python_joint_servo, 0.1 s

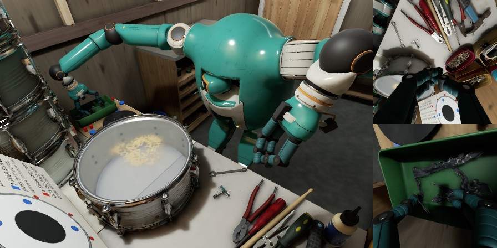R joints 74 92 -74 65 106 -86 -6, 397 -614 793, -31 3 -95, 95 -9 -31, 68, tips 0 -43 146, 12 43 146, -12 42 146. L joints 132 114 -89 131 -69 72 88, 410 291 1029, 31 -26 -91, 74 67 6, 0, tips 0 -1 139, 12 7 141, -12 1 145. Torso joints 404. Base. Camera 718 377 1378, -55 -54 -64, -66 75 -7
right.servo_j([1.289, 1.613, -1.293, 1.128, 1.847, -1.508, -0.103])
right.gripper.move(0.068)
right.move_thumb(0.000, -0.043, 0.146)
right.move_index(0.012, 0.043, 0.146)
right.move_middle(-0.012, 0.042, 0.146)
left.servo_j([2.308, 1.982, -1.549, 2.289, -1.203, 1.252, 1.527])
left.gripper.move(0.000)
left.move_thumb(0.000, -0.001, 0.139)
left.move_index(0.012, 0.007, 0.141)
left.move_middle(-0.012, 0.001, 0.145)
torso.move(0.404)
base.move(0.000, 0.000, 0.000)

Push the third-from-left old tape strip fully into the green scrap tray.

right.servo_j([1.282, 1.614, -1.294, 1.133, 1.850, -1.502, -0.103])
right.gripper.move(0.087)
right.move_thumb(0.000, -0.049, 0.145)
right.move_index(0.012, 0.055, 0.145)
right.move_middle(-0.012, 0.058, 0.145)
left.servo_j([2.309, 1.978, -1.548, 2.288, -1.204, 1.253, 1.530])
left.move_thumb(0.000, 0.007, 0.142)
left.move_index(0.012, -0.006, 0.147)
left.move_middle(-0.012, -0.007, 0.148)
